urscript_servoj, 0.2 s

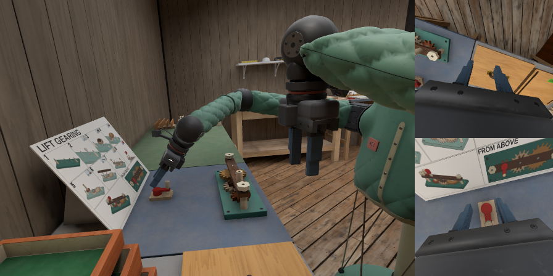R joints 103 18 -100 86 -114 69 71, 958 77 68, 62 4 -78, 6 -100 0, 54. L joints 105 68 -75 120 -71 111 -114, 592 369 215, 0 0 -100, -16 99 0, 46. Torso joints 475. Base. Camera 760 763 380, 2 -97 -25, -100 0 -7
servoj([1.7919, 0.3145, -1.7447, 1.4961, -1.9939, 1.2056, 1.2439]) # right
rq_move(130) # right
servoj([1.8313, 1.1840, -1.3124, 2.0917, -1.2319, 1.9407, -1.9974]) # left
rq_move(148) # left
set_torso([0.475])
set_base([0.000, 0.000, 0.0000])

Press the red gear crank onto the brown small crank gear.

servoj([1.7694, 0.3121, -1.7547, 1.4950, -2.0184, 1.1977, 1.2640]) # right
set_base([0.000, 0.000, -0.0005])
